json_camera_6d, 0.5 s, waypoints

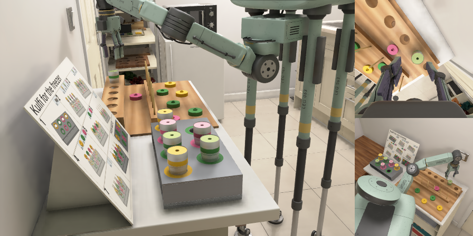R -267 -263 1348, 6 93 37, -85 -15 50, 60. Base. Camera 1296, -4 -93 -37
{"arm": {"position": [-0.267, -0.263, 1.348], "rotation": [-0.521, 0.347, -0.780, -0.852, -0.149, 0.502], "gripper": 0.060}, "base": [0.000, 0.000, 0.000]}

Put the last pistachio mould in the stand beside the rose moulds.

{"arm": {"position": [-0.273, -0.239, 1.369], "rotation": [-0.522, 0.345, -0.780, -0.852, -0.157, 0.500], "gripper": 0.060}, "base": [0.000, 0.000, 0.000]}
